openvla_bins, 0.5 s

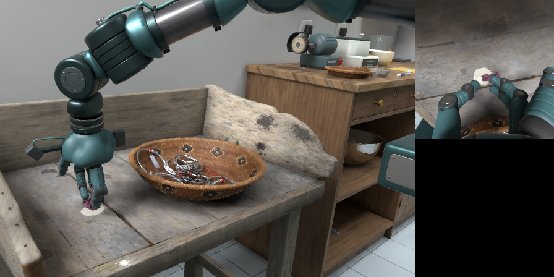R -230 113 761, -6 91 42, -54 -38 75, 19, tips 0 -20 144, 35 103 129, 12 18 146, -12 17 147, -35 103 129. Camera 384, 6 -95 -30

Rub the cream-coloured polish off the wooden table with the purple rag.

127 121 128 128 128 128 0 128 136 125 128 126 130 128 121 126 128 121 126 128 126 130
